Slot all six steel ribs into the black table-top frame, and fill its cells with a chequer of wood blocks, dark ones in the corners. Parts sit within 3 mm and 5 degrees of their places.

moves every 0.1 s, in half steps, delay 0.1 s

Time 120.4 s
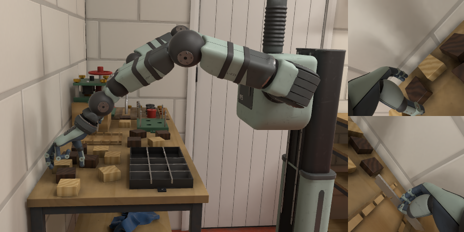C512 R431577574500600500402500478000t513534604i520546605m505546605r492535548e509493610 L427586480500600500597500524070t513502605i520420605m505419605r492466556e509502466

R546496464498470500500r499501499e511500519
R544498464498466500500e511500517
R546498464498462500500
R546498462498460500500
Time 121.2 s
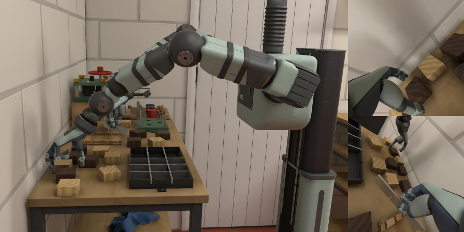C512 R450577559499600498428498431000t513534604i520546605m505546605r491535547e514492617 L427586481500600500597500524070t513502605i520420605m505419605r492466556e509502466

R546498464498462500500
R546498464498460500500
R544496464498462500500
R546496464498462500500
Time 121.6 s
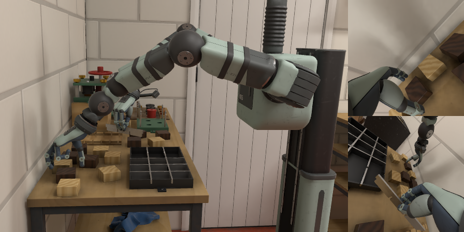C512 R460577551499600496451497413000t513534604i520546605m505546605r491535547e515491616 L427586481500600500597500524070t513502605i520420605m505419605r492466556e509502467

R546498464498462500500
R546498462500460502500
R546498462500462502500
R544498464498462500500
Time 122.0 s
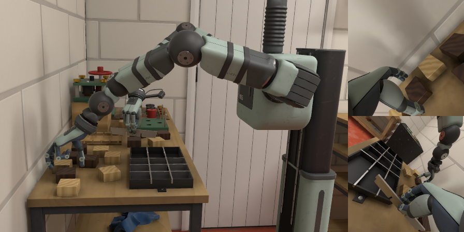C512 R469577543499600495479495402000t513534604i520546605m505546605r491535547e513490613 L427586480500600500597500524070t513502605i520420605m505419605r492466556e509502467

R544498464498464500500
R544498464498468500500e487502481
R546498464500472500500e487502481
R546500464500478500500
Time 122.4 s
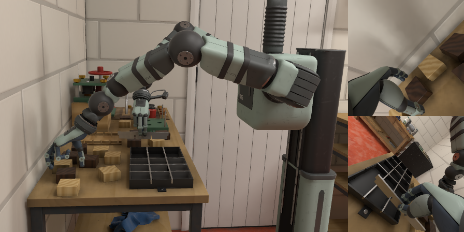C512 R479577536501600494503494400000t513534604i520546605m505546605r491535547e511490610 L427586480500600500597500524070t513502605i520420605m505419605r492466556e509502467

R546504464500484500500
R542512466500490500500
R536520470500494500500
R525526481
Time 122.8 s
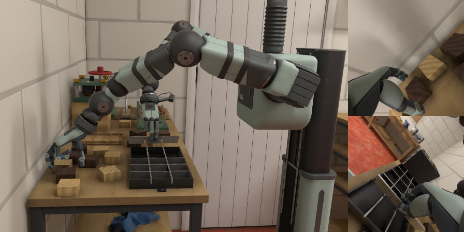C512 R488580529501600494512494401000t513534604i520546605m505546605r491535547e509490605 L427586480500600500597500524070t513502605i520420605m505419605r492466556e509502467

R514526491
R506516498
hold
hold
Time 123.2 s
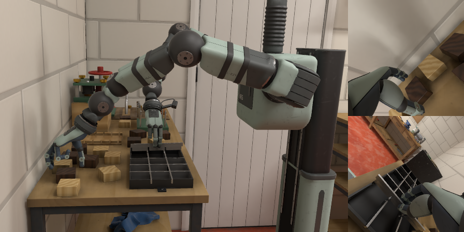C512 R489584528501600494512494401000t513534604i520546605m505546605r491535547e507492604 L427586480500600500597500524070t513502605i520420605m505419605r492466556e509502467

hold
R502498500498500502500
R500500500498502502500
R500502500498502502500
R500502500t502511496m499494497r500501500
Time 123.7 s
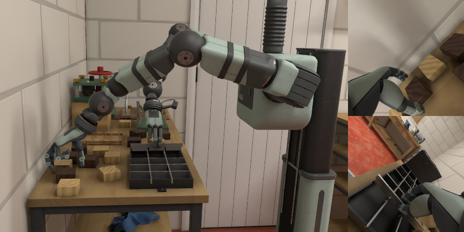C512 R489584528500600493512493401000t513534604i520546605m505546605r491535547e507492604 L427586480500600500597500524070t513502605i520420605m505419605r492466556e509502467

R500504500498502500500
R502506500
R502508500
R502508500
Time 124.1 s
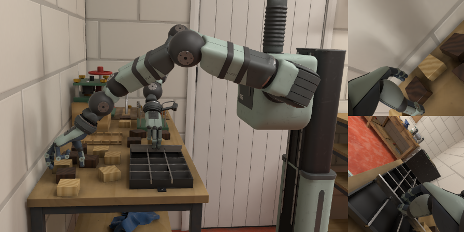C512 R489586528500600492511492401000t513534604i520546605m504546605r491536547e507494605 L427586480500600500597500524070t513502605i520420605m505419605r492466556e509502467

R502510498
R504510498
R504510500
R502510500
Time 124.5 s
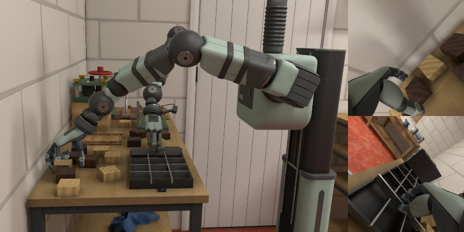C512 R489589528500600492511492401000t513534604i520546605m504546605r491536547e506495604 L427586480500600500597500524070t513502605i520420605m505419605r492466556e509502467

R502510500
R502510500
R502498500
hold
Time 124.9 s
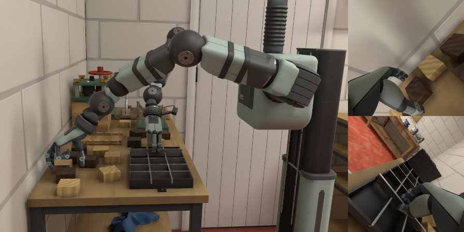C512 R489589528500600492511492401000t513534604i520546605m504546605r491536547e505496604 L427586480500600500597500524070t513502605i520420605m505419605r492466556e509502467

hold
hold
hold
hold
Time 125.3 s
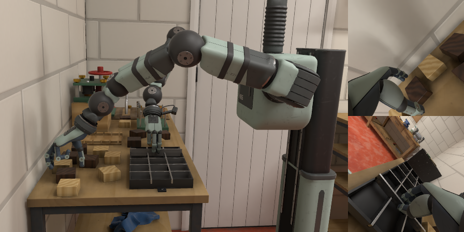C512 R489589528500600492511492401000t513534604i520546605m504546605r491536547e505496604 L427586480500600500597500524070t513502605i520420605m505419605r492466556e509502467

R502496500 L500510498t500499500i500503500m500502500
R502492500 L496522496t500495500i500506500m500505500
R502494500500498500500 L498526496t500492500i500509500m500508500
R502496500500496500500 L502524498t500490500i500506500m500510500
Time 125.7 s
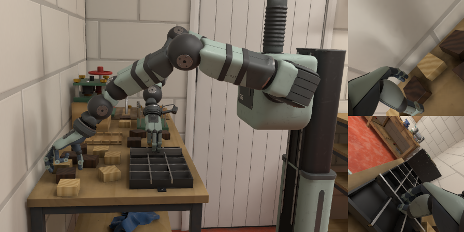C512 R488588528500600492511492401000t513534604i520546605m504546605r491536547e506495604 L426590480500600500597500524060t513497605i520426605m505424605r492466556e508506467

R502496500500494500500 L502512500t500491500i500506500m500507500
R504496500500494500500 Lt500496500i500505500m500505500
R502498500500496500500t501510497m500495498 Lt500501500i500501500m500501500
Lt500496499i500502500m500502499r500500499
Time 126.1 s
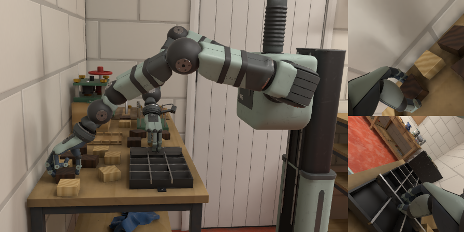C512 R489588528501600492515492401000t513534604i520546605m504546605r491536547e506495604 L426592480500600500597500524050t513493605i520430605m505430605r492466556e508507467

R502498498500498500500 Lt500490499i500503500m500504499r500500497
Lt500488499i500505500m500505499
Lr500500497
Lt501488499i499507500m500507499
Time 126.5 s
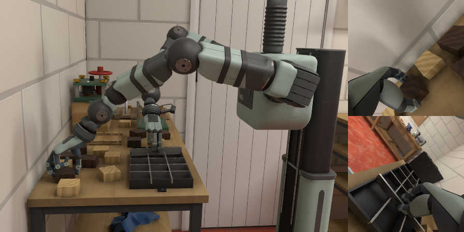C512 R489588528501600492516492402000t513534605i520546605m505546605r491536547e505495603 L426592480500600500597500524048t512491604i520430605m505430605r492466553e508507467

Lr500500498
R504498500502502502500 Lr500500498
R504498500502504504500
R504502498502502504500 Lr500500498
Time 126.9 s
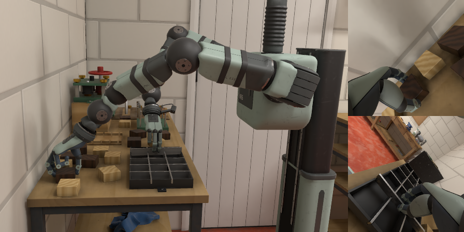C512 R489588528500600493515493401000t513534605i520546605m505546605r491536547e506494603 L426592480500600500597500524047t513491604i520431605m506431605r492466550e508507467

R502506498
R502510500
R502510500 Lr500499498
R504510500
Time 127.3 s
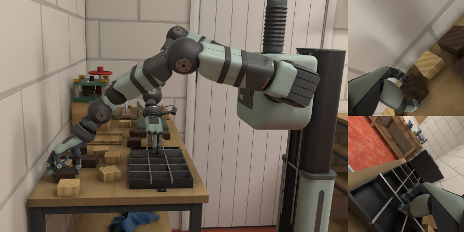C512 R489590528499600493515494401000t513534605i520546605m505546605r491536547e505496602 L426592480500600500597500524047t513491604i520431605m506431605r492466548e508507467

R502510500t500511496
R502506500
Lr500499500
hold
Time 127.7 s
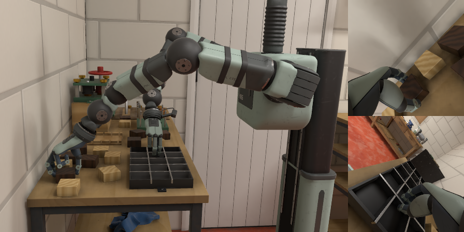C512 R489592528499600493515494401000t513534605i520546605m505546605r491536547e504497602 L426592480500600500597500524047t513491604i520431605m506431605r492465547e508507467

hold
Rt500507498i499496499m500497499 L504484498t501486499i500507499m499507499
Rt500502500i500499500m500499500 L504464498t501485499i500508499
Rt500499500i500501500m500501500 L512442499m500508499
R502496500 L526430499
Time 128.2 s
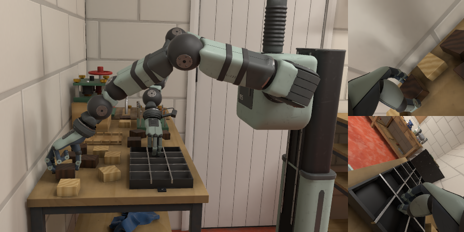C512 R489592528499600493515494401002t513533605i521547606m505547606r491536547e504496602 L427585480500600500597500523047t513491605i520431605m505431605r492464547e509502466

R502480500t500499499m500501499 L558444493502502500500
R498460506i500501500m500501500 L588468491504504500500t501484498
R484452533502500500500t500496500i500504500m500504500 L602486491506506500500
R467456562t500492500i500507500m500507500r500499503 L606494491506506502500
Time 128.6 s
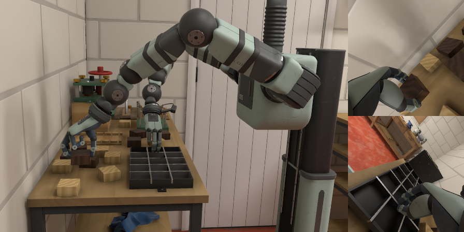C512 R487585531499600494515494401005t513531604i520549606m505549605r491536547e508492605 L443577479499600502598500521047t513491605i520431605m506431605r492464547e517487456

R454472582504500500500t500490500i500509500m500510500r501498505 L606500491508508502500
R447488595504502500500t500489500i500510500m500511500r501498506 L604500491510510499500e541478434
R443498599506502498500t500488500i499511500m501511500r500499505 L604502491508508500500e543482436
R445502597506502498500t500488500i499511500m501511500 L602502491508508500500e539486448
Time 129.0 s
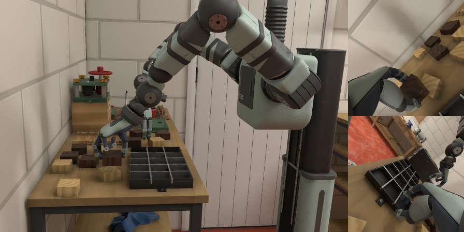C512 R475582550499600497514497401030t512519605i520561606m505562605r492534553e513491613 L465577477498600508599501515047t513491605i520431605m506431605r492464547e527480443

R452504585506502500500t500488500i500511500m500511500r500500502 L588510491506506500500e530494458
R463510568t500489500i500511500m500511500 L568518494504504500500
R476520543504500500500t500489500i500511500m500511500 L542524496
R487524521t500490500i500509500m500509500r500500501 L520524497
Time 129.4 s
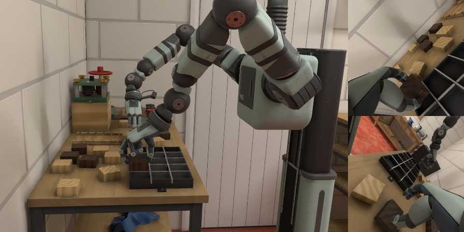C512 R467584565500600499513499401059t512505605i520575606m505576605r492534555e513493615 L479581476498599512599501512047t513491605i520431605m506431605r492464547e531480436

R496516506m500505500 L508516498
R502506500
hold
hold
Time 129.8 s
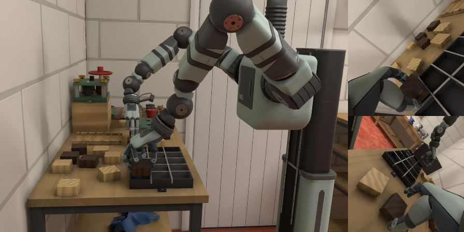C512 R466587566500600500513500401070t512498605i520580606m505580605r492534556e512495615 L480583476499599512599500512047t513491605i520431605m506431605r492464547e530481436

R502508500t500501500m500499500 L500508498502502502500
R500520500t500505500i500497500m500495500 L498514494504502502500t502485498
R500524498t500508500i500493500m500492500 L497514490
R502518498t500510500i500491500m500490500 L500510492
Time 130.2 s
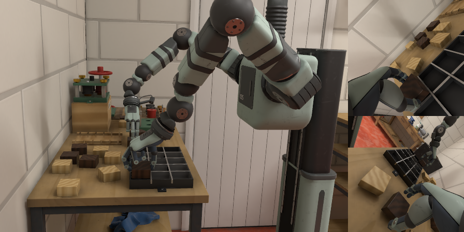C512 R466590566500600500513500401062t512502605i520577606m505576605r492534556e510497614 L480585475498599513599501511047t513491605i520431605m506431605r492464547e530484434

R502510500t500510500i500491500m500495500 L504510498494502500500
Rt500504500i500497500m500495500 L504510504488502499500
Rt500498500i500502500m500499500 L502512508484500499500
Rt501503500i500499500m500497500r500500499 L500514508484498499500
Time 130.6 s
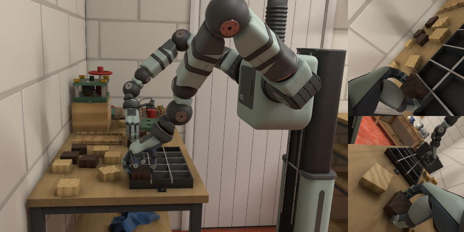C512 R466591566500600500513500401051t512508605i520571606m505571606r492534556e510498614 L480588475499600506600501510047t514491605i520431605m506432605r492464547e526484439

Rt501510499i499496499m500495499r500500497
Rt501515498i499493499m500493498
Rt500513499 L504502500
Rt500515498i500492499m500490498r500500498
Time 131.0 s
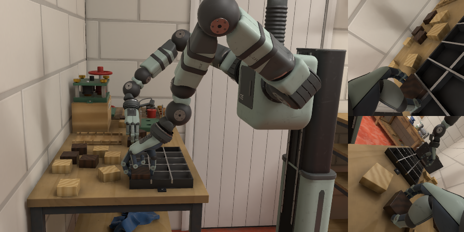C512 R466592566500600500513500401048t513510604i519570605m505570605r492534553e510498614 L480589475499600502599501511047t514492604i520432605m505432605r492464547e524484443

R502494498i500492500r500500498 Lt500488499i499505500m500505500
R502482498i500493500m500491499r500500498 Lt500496500i500502500m500502500
R504468498r500500498 Lt500501500i500499500m500499500
R505446490
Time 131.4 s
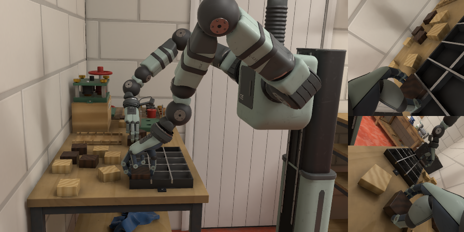C512 R466588566500600500513500401047t513509604i520569605m505569605r492534550e511496614 L480589476499600502599501511049t514493605i520431605m505432605r492464547e524484443

R509430476r500500498e520468503 L502500500i500499500m500499500
R521446445 L502486500t500501500i500499500m500498500
R532472418500502498500 L498470498t500503500i500497500m500496501
R537488402500502496500r500501499 L471462487500500500500t500506500i500493500m500493500r500501502
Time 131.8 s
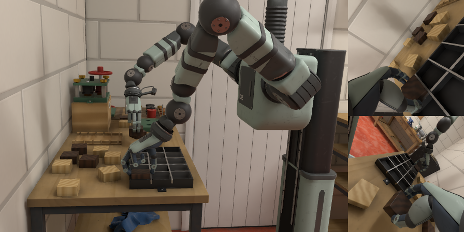C512 R470578555500600500513500401047t513509604i520569605m505569605r492534549e513490613 L479586476499600502599501511052t514495605i520429605m505429605r492464547e526482443

R537494400500500496500 L443466477t499508500i500491500m500490500r500501504
R535498400500500496500 L422480472i500493500r500501505
R535498398500500494500 L412494469498500500500t499503500i500496500r500501505
R537500400500500494500r500501499 L408500467r500501504
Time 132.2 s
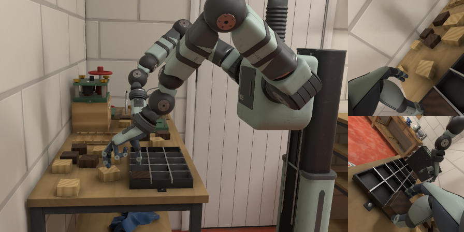C512 R478577533504600501512500401047t513509604i520569605m505569605r492535548e508488602 L463581470499600501599501511069t513502605i520420605m505420605r492466553e526483441

R537498402500500494500e473508441 L408498469498500500500
R537498402500500494500e475512439 L410496469
R537498402500500494500e478512433 L412500471r500500501
R537500402500500496500e482512427 L427508474
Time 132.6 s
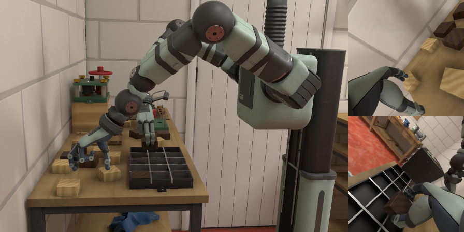C512 R486577512509600501512500401047t513509604i520569605m505569605r492536547e504490588 L443582463500600501599500511070t513502605i520420605m505420605r492467555e520490444

R537500404500500496500e486512427 L443514479498500500500
R530508420e489516435 L467520488
R527516439500500498500e489522446 L488520497
R516522463 L500512502
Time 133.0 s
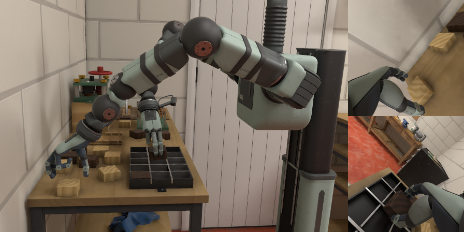C512 R492580494512599502513500401047t513510604i520569605m505569605r492536547e501492574 L435586460500600500599500511070t513502605i520420605m505420605r492467555e515496447

R507524486
R504514498 L502498502
R502504502
hold
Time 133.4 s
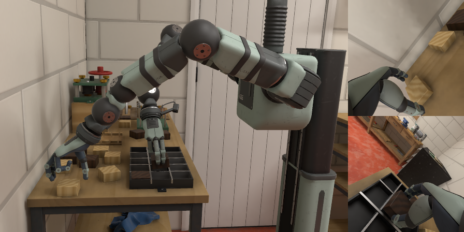C512 R493583492512599502512500401047t513510604i520569605m505569605r492536547e500495572 L435587460500600500599500511070t513502605i520420605m505420605r492467555e515497447

hold
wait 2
R500498504 L500498504
hold
R502498504
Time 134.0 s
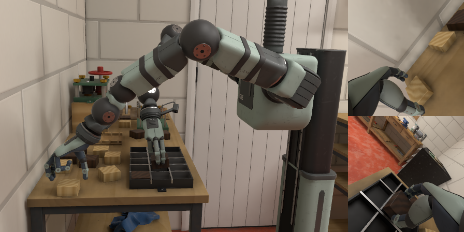C512 R493583492512599502512500401047t513510604i520569605m505569605r492536547e500495572 L434587460500600500599500511070t513502605i520420605m505420605r492467555e515497447

hold
R502498502
hold
R502500500 L502502502t500497500i500503500m500504500
R502506498498498502500 L500514504500498502500t500493500i500507500m500508500
R500510498 L500522504t500491500i500510500m500510500
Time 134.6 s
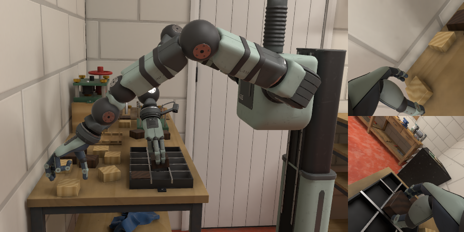C512 R493583492512599501513500401047t513510604i520569605m505569605r492536547e500495572 L434587460500600500599500511066t513501605i520421605m505422605r492467555e515498447

R496508500 L500524502500500500500t500490500i500510500
R498508500500500504500 L502516500t500496500i500505500m500505500
R504510502499500510500 Lt500496500i500504500m500504500
R508512504499500516500 L504500502i500502500m500502500
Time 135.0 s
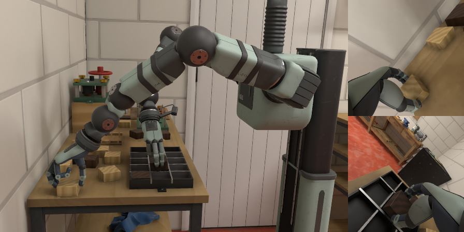C512 R492586492509600501513500401047t513509604i520569605m506569605r492536547e500496571 L434592460500600500599500511050t513493605i520430605m505430605r492467556e514500448

R508514504499500518500 Lt500490500i499504500m500503500r500500498
R508512502499500512500 Lt501485499i499507500m500506499
R506504500498500506500 Lt501486499r500500497
Lt501486498i500508499m500508499
